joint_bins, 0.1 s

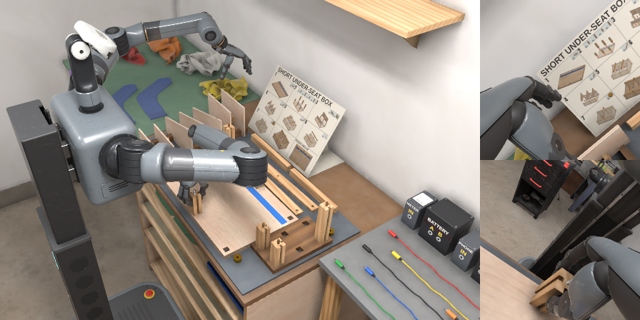R joints 78 58 -89 130 115 -78 -100, 300 -99 90, 1 -3 -100, -100 -1 -1, 25, tips 16 25 123, 25 67 125, 6 67 124, -13 42 57. L joints 77 71 -66 73 -95 60 -164, 694 268 289, 0 1 -100, -100 10 0, 96, tips 17 13 122, 29 -106 123, 6 -107 125, -18 -107 121. Torso joints 706. Base. Camera -204 -1165 1196, 42 66 -62, 84 -54 1

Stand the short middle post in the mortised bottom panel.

128 128 128 128 129 128 128 66 128 126 128 128 129 127 128 130 128 128 128 128 128 128 128 128 128 128 128 255 128 128 128 128 128 128 128 128 128 128 128 128 128 128 128 128
